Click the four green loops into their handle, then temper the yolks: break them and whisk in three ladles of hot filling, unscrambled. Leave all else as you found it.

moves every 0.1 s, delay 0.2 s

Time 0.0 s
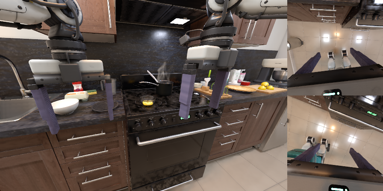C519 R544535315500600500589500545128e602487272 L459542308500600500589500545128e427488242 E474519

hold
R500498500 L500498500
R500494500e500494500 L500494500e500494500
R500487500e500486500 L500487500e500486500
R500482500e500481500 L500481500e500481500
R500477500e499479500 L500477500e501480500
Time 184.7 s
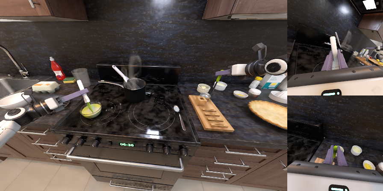C534 R617557393494548588600500506014e633533260 L418573368564500576565448445019e381580242 E494535

hold
hold
hold
hold
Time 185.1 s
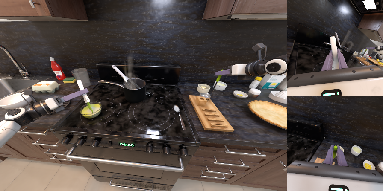C534 R617557393494548588600500506014e633533260 L418573368564500576565448445019e381580242 E494535

hold
hold
hold
hold
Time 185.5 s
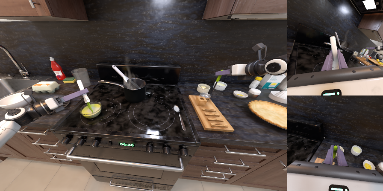C534 R617557393494548588600500506014e633533260 L418573368564500576565448445019e381580242 E494535

R500503500 L503495504507500510500
R499507500501500500500 L506491508512500516500
R500508500 L512499513499499499500
R500506500500500500536 L513510511486499483500
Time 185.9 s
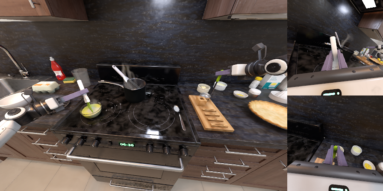C534 R617558393494548588600500506014e633534260 L419571370564501576570458442019e381579244 E494535

R500503500 L491502489494500493500
L473490471508500510500e483493472
L497490498509500511500e497495500
L528498533503501502500e517501534
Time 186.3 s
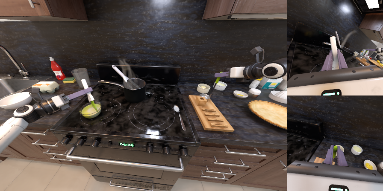C534 R617560393494548588600500506035e633534260 L418572368564501577567451445019e379578240 E494535

R501503502 L513507514493500491500e507503511
R500500499 L481511475489499487500e487500473
R498489487 L482500478503500504500
R501484480 L504490506516501519500
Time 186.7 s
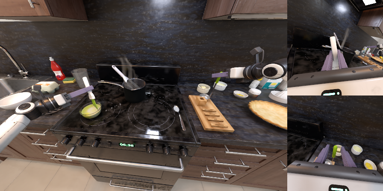C535 R617561393495548588600500506050e632534259 L422572373564501577567451444019e382579245 E494535

R504485478 L518498521503500504500
R502484475 L516509516485500483500
R500480473 L496504495492500490500
R501482476 L480494478506500506500
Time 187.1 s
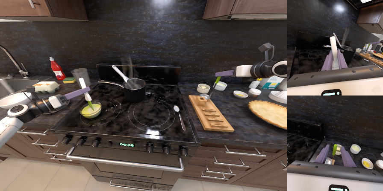C534 R618554385495547588600500506050e636535251 L422572373564501577568453444019e382580246 E494535

R501489486 L483493481507500509500
L494497494503500504500
L500501501
R500501501
